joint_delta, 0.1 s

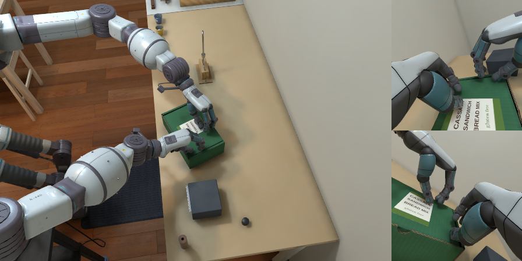R joints -39 125 47 111 2 -38 107, 841 -254 110, 50 7 -86, 85 15 50, 17, tips 22 40 153, 29 78 155, 6 78 154. L joints 110 22 -86 76 85 -28 9, 896 -163 111, 8 -41 -91, -67 66 -35, 10, tips 20 -43 153, 30 -74 154, 5 -74 154. Torso joints 380. Base. Camera 793 -811 1079, 6 55 -84, 99 -15 -3

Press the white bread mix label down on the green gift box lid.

R500500499499501502499512t500488502i500500500m500500500 L504509491539450503565503t500503501i500500500m500500500 B500500500
